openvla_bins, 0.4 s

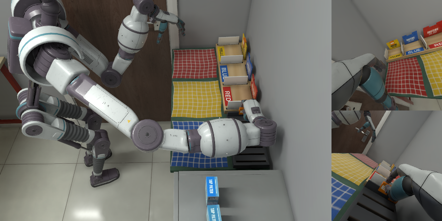R 374 19 1298, 9 22 97, 0 -98 22, 0, tips 27 75 142, 32 100 157, 7 51 80. L 27 -395 1495, 8 62 78, -91 36 -20, 119, tips 21 14 152, 30 -130 154, 6 -130 154. Base. Camera 1125, -8 -62 -78

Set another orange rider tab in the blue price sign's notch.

127 123 122 128 127 127 0 128 128 128 128 128 128 128 128 128 128 128 128 128 128 128 255 128 128 128 128 128 128 128 128 128 128 128 128
